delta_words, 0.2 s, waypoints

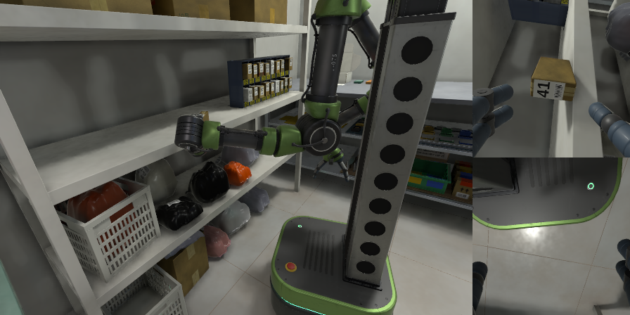R 425 589 1010, 0 100 0, -93 0 37, 126, tips 0 -75 146, 12 74 147, -12 74 147. L -148 261 827, -7 -2 100, 3 100 3, 76, tips 0 47 145, 12 -46 146, -12 -46 146. Base. Camera 1114, -2 41 91, 100 6 0

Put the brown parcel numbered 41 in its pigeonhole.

L left 2 down 2 away 24 tipnear 4 cw 4 tipleft 2 open 1t500500500i500500500m500500500 B500500500
